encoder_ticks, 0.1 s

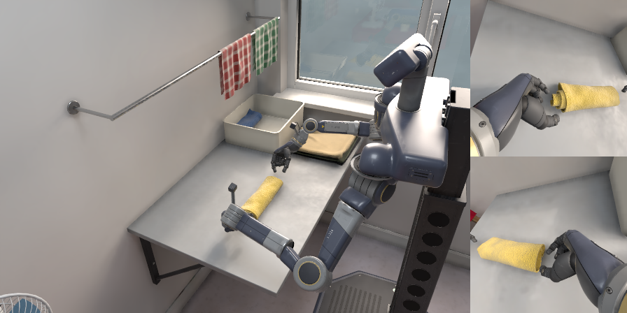R joints 74 50 -88 91 -99 54 -145, 495 -175 816, -13 78 -61, 95 -8 -30, 17, tips 15 25 124, 15 69 125, 6 43 74, -10 40 66, -21 39 60. L joints 61 53 -79 82 -96 64 -144, 517 167 826, -26 -76 -60, -91 -1 41, 35, tips 14 -12 124, 15 -81 125, 6 -43 74, -10 -40 66, -21 -39 60. Torso joints 519. Base. Camera 30 1098 1808, 39 -73 -56, -90 -43 -7
2888,2612,1041,3085,924,2663,401,17,15,25,124,15,69,125,6,43,74,-10,40,66,-21,39,60,2746,2651,1149,2980,961,2773,409,35,14,-12,124,15,-81,125,6,-43,74,-10,-40,66,-21,-39,60,519,0,0,2048

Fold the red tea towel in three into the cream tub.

2888,2625,1046,3085,929,2676,409,17,15,24,124,15,69,125,6,43,74,-10,40,66,-21,39,60,2746,2651,1149,2980,961,2773,409,35,15,-12,124,15,-81,125,6,-43,74,-10,-40,66,-21,-39,60,518,0,0,2048
